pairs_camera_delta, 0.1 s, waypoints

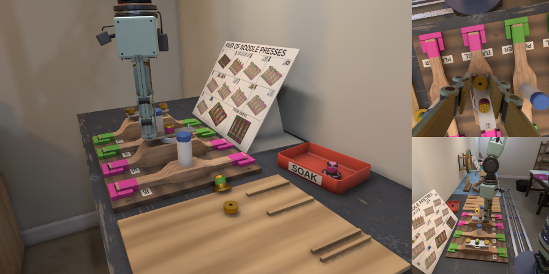R -137 -29 704, 3 93 37, -13 -36 92, 35. Camera 329, -3 -93 -37

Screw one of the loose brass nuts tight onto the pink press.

position x=-1 y=+0 z=+0 rotation rx=+0.0 ry=+0.7 rz=+0.3 grip=-19
